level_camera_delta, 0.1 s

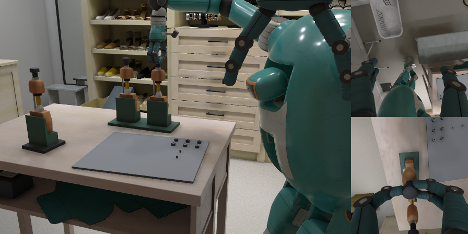R -66 199 1301, 0 100 0, -35 0 -94, 18, tips 0 -19 128, 12 14 129, -12 19 130. L 142 85 417, 1 100 0, -87 1 49, 126, tips 0 75 145, 12 -74 147, -12 -74 147. Base. Camera 466, 0 31 95, 100 0 0

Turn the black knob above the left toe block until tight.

R500500500500554500485t500518490i500487493m500482492 L500500500 B500500500
